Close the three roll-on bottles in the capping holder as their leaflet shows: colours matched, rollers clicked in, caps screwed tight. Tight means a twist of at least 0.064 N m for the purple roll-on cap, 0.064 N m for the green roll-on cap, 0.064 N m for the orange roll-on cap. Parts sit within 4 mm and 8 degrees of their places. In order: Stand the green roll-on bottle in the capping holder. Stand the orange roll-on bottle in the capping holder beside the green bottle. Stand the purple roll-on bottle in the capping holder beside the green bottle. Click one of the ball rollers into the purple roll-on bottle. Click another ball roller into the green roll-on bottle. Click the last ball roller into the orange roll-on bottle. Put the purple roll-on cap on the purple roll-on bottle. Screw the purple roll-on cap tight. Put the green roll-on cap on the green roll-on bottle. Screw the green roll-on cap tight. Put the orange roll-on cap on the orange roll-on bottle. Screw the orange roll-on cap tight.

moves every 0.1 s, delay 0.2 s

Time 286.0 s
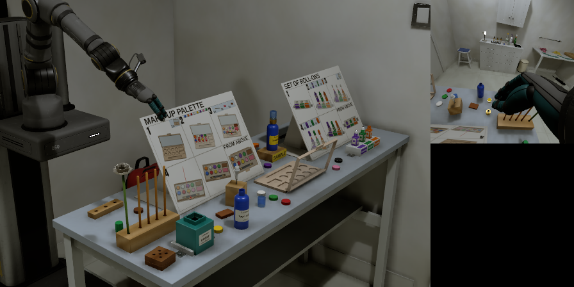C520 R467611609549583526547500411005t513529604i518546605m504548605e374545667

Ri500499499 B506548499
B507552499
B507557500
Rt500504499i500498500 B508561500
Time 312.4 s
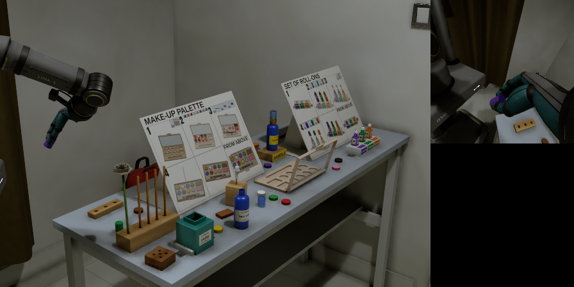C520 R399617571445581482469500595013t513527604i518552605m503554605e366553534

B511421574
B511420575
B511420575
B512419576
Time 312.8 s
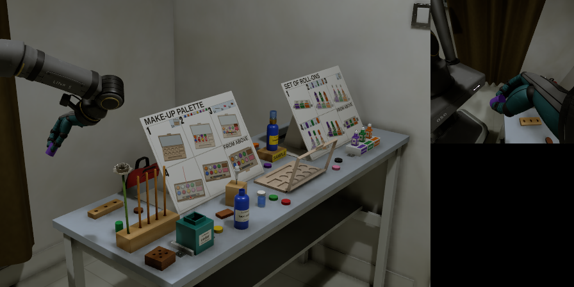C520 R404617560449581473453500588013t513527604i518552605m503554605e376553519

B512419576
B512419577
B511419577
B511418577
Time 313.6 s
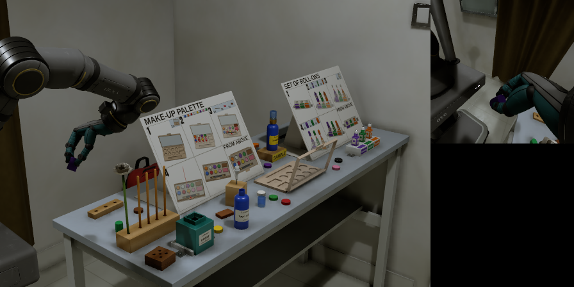C520 R425617536466581453419500558013t513527604i518552605m503554605e420553486

B511421574
B511423572
B510424571
B510426570
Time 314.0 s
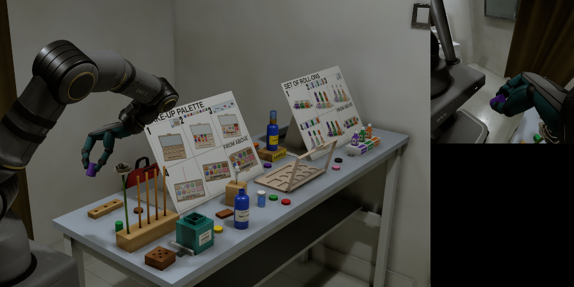C520 R437617529477581447408500540013t513527604i518552605m503554605e444553479

B510427568
B510429566
B509431564
B508434563
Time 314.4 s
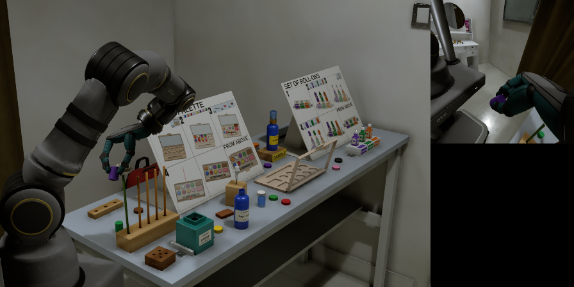C520 R450617525487581443402500522013t513527604i518552605m503554605e466553477

Rt502516494i499488495 B508436561
B508438558
B507440555
B507443553
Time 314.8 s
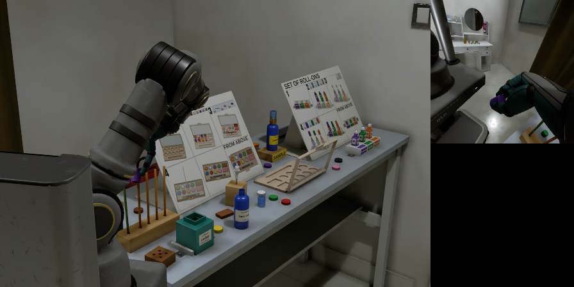C520 R460617523496581442400500507013t513527604i517552605m503553605e481553478

B506446551
B506450548
B505453544
B505455541
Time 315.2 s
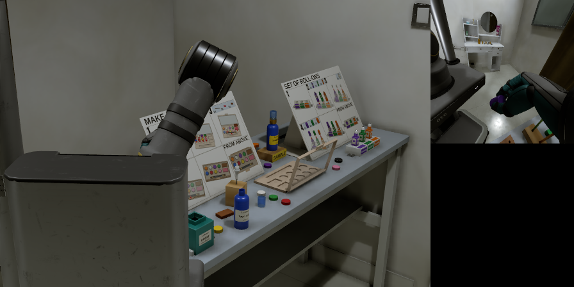C520 R472617523505581442400500490013t513526604i517551605m503553604e502553483

B504458539
B504462536
B504466532
B503469529
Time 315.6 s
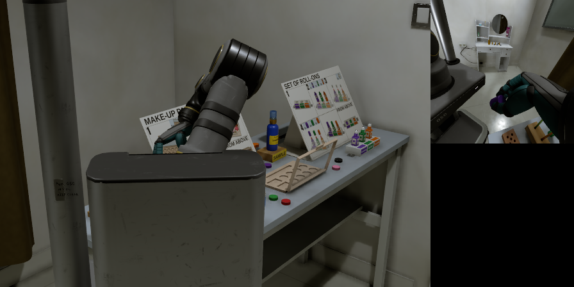C520 R479617524511581443402500480013t513526604i517551605m503553604e511553487

B502473526
B502476522
B502480518
B502484515
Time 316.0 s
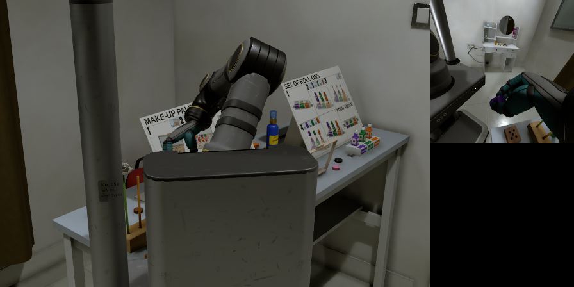C520 R484617526516581444404500473013t513526604i517551605m503553604e520553491

B501488512
B501491508
B500495504
hold
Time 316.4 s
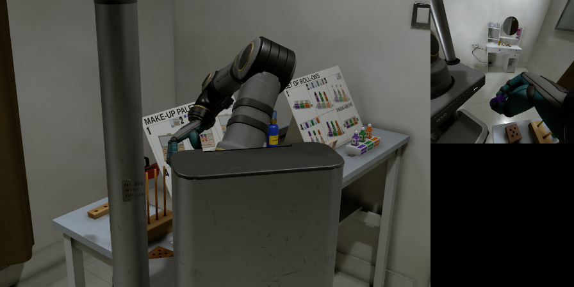C520 R487617527518581445405500469013t513526604i517551605m503553604e525553493

hold
hold
hold
hold
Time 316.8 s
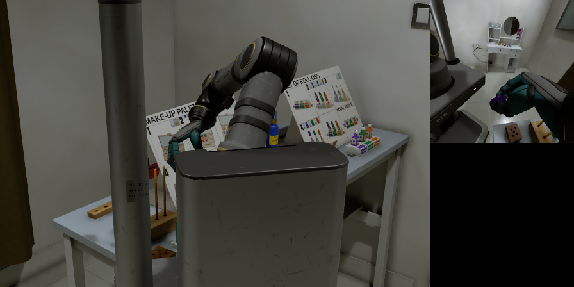C520 R487617527518581445405500468013t513526604i517551605m503553604e526553494

B500498501
B501494502
B502489503
B503485505
B504481506
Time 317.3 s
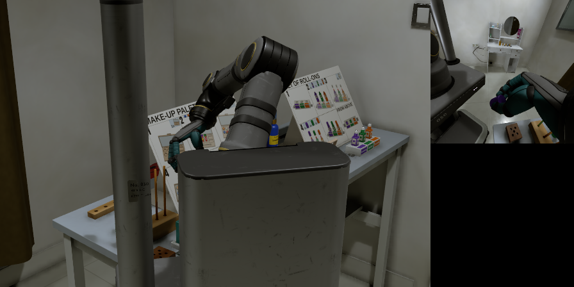C520 R488617527518581445405500468013t513526604i517551605m503553604e526553494

B505477508
B506472509
B507467510
B508463511
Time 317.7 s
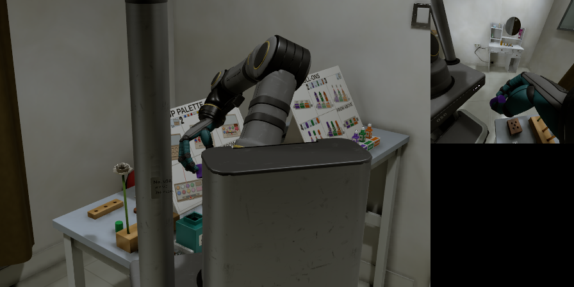C520 R495617531520581445406500466013t513526604i517551605m503553604e535553499

B509460513
B510456514
B511452515
B511449517
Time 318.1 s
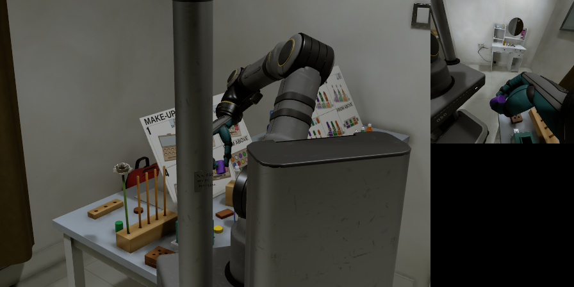C520 R506617536521581446407500463013t513526604i517551605m503553604e544553504

B512446518
B513442519
B514439519
Rt501518494i500490496m500494498 B514436520
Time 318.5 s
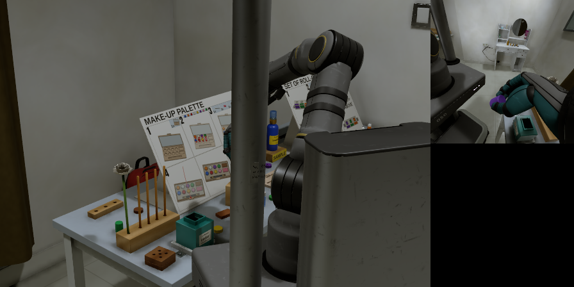C520 R523617546524581447409500458013t513526604i517551605m503553604e564553518

B515434521
B515431522
B516429523
B516427524
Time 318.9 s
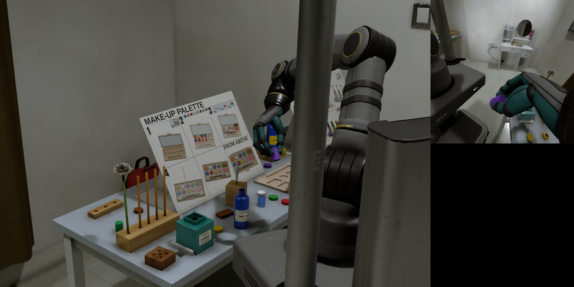C520 R541617559527581449412500453013t513527604i517552605m503553605e585553533

B517425524
B517424524
B518423525
B518422525
